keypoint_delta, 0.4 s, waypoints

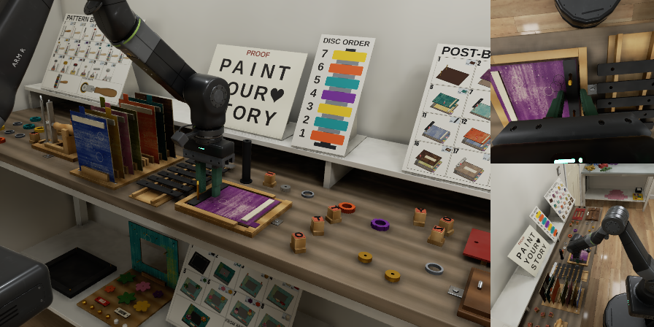R -73 433 926, 0 100 0, -83 0 55, 31. Base. Camera 462, 1 37 93, 100 -2 0

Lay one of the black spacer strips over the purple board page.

R500501500496499503503499498 B500500500
